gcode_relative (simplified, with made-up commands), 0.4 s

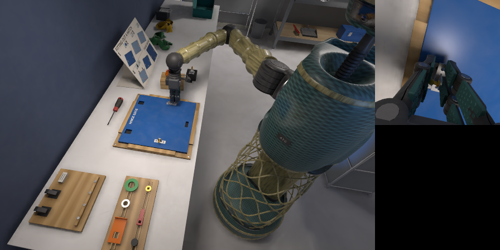R 339 -582 67, 5 10 -99, 71 70 10, 19. Base. Camera 828 136 873, -41 -49 -77, -81 59 5

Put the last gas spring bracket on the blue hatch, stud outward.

G91 G1 X-0.3 Y-6.3 Z-6.2 A0.8 B-0.3 C0.0 S0.0
